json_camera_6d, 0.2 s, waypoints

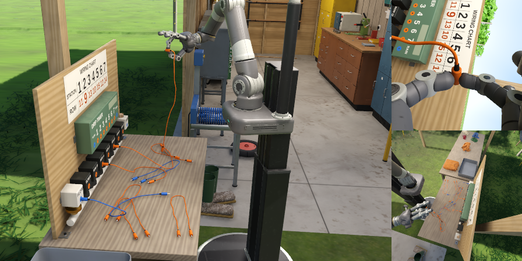R -148 -429 2083, -79 42 -45, -14 -84 -53, 6, tips 0 -16 159, 30 88 179, 0 13 162, -30 88 179. Base. Camera 1005, 3 -93 -38
{"arm": {"position": [-0.148, -0.429, 2.083], "rotation": [0.594, 0.352, -0.724, -0.145, -0.838, -0.526], "gripper": 0.006, "thumb": [0.000, -0.016, 0.159], "index": [0.030, 0.088, 0.179], "middle": [0.000, 0.013, 0.162], "ring": [-0.030, 0.088, 0.179]}, "base": [0.000, 0.000, 0.000]}

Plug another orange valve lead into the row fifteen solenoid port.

{"arm": {"position": [-0.148, -0.429, 2.083], "rotation": [0.594, 0.351, -0.724, -0.145, -0.838, -0.526], "gripper": 0.000, "thumb": [0.000, -0.004, 0.151], "index": [0.030, 0.092, 0.177], "middle": [0.000, -0.006, 0.150], "ring": [-0.030, 0.092, 0.177]}, "base": [0.000, 0.000, 0.000]}
